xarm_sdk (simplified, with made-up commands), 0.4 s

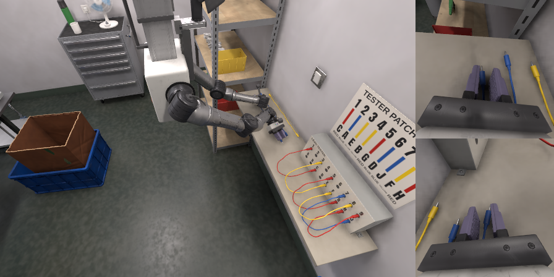R 629 -175 27, 28 -84 -47, -95 -32 1, 24. L 626 242 28, 15 87 -47, 99 -17 0, 21. Base. Camera 22 -865 1004, 12 63 -77, 98 -21 -3
right.set_servo_cartesian([629.1, -174.6, 27.2, 179.1, -62.1, -70.7])
right.set_gripper_position(214)
left.set_servo_cartesian([625.8, 241.8, 27.6, 179.9, -62.1, 80.2])
left.set_gripper_position(187)
base.move(0.0, 0.0, 0.0)

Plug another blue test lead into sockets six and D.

right.set_servo_cartesian([628.8, -173.6, 20.4, 179.4, -62.0, -70.8])
left.set_servo_cartesian([625.8, 241.8, 20.6, 179.9, -62.0, 80.2])
base.move(-0.1, 0.0, 0.0)
